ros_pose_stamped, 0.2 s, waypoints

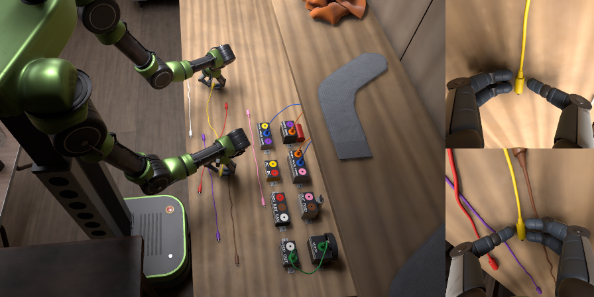R 435 1 8, 2 -6 -100, 96 -28 3, 16, tips 0 -17 129, 12 16 130, -12 16 130. L 444 499 1, 4 4 -100, -95 31 -3, 20, tips 0 19 129, 12 -19 131, -12 -18 131. Base. Camera 373 -755 1284, 5 57 -82, 100 -10 0
right_pose: {position: {x: 0.4348, y: 0.0011, z: 0.0079}, orientation: {x: 0.799, y: 0.600, z: -0.012, w: 0.029}}
right_gripper: {position: 0.0163}
right_thumb: {thumb_x: 0.0000, thumb_y: -0.0170, thumb_z: 0.1293}
right_index: {index_x: 0.0115, index_y: 0.0164, index_z: 0.1304}
right_middle: {middle_x: -0.0115, middle_y: 0.0164, middle_z: 0.1304}
left_pose: {position: {x: 0.4439, y: 0.4991, z: 0.0013}, orientation: {x: -0.588, y: 0.808, z: 0.004, w: 0.029}}
left_gripper: {position: 0.0204}
left_thumb: {thumb_x: 0.0000, thumb_y: 0.0191, thumb_z: 0.1292}
left_index: {index_x: 0.0115, index_y: -0.0187, index_z: 0.1307}
left_middle: {middle_x: -0.0115, middle_y: -0.0181, middle_z: 0.1308}
base: {forward: 0.0000, left: 0.0000, turn_left: 0.000}

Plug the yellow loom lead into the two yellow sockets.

right_pose: {position: {x: 0.4341, y: 0.0012, z: 0.0046}, orientation: {x: 0.799, y: 0.600, z: -0.013, w: 0.028}}
right_gripper: {position: 0.0171}
right_thumb: {thumb_x: 0.0000, thumb_y: -0.0175, thumb_z: 0.1296}
right_index: {index_x: 0.0115, index_y: 0.0169, index_z: 0.1307}
right_middle: {middle_x: -0.0115, middle_y: 0.0169, middle_z: 0.1306}
left_pose: {position: {x: 0.4439, y: 0.4986, z: -0.0037}, orientation: {x: -0.587, y: 0.809, z: 0.001, w: 0.032}}
left_gripper: {position: 0.0199}
left_thumb: {thumb_x: 0.0000, thumb_y: 0.0192, thumb_z: 0.1297}
left_index: {index_x: 0.0115, index_y: -0.0188, index_z: 0.1306}
left_middle: {middle_x: -0.0115, middle_y: -0.0182, middle_z: 0.1310}
base: {forward: 0.0000, left: 0.0005, turn_left: 0.000}
